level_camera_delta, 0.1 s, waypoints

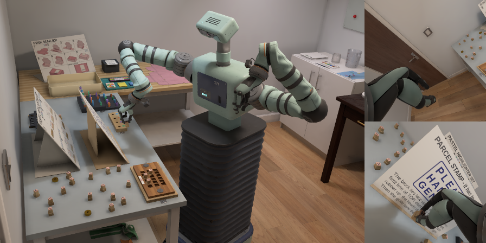R -230 816 1627, 6 98 18, -96 11 -26, 3, tips 12 27 105, 13 50 106, 6 37 55. L 220 498 1124, 0 100 0, 73 0 68, 10, tips 13 -23 105, 13 -56 106, 6 -36 62. Base. Camera 970, 2 44 90, 100 -5 0

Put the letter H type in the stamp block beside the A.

R521500471498502500497t501507498i501494498m500500501 L500499501500500500501t500500500i500500500m500500500 B500501500
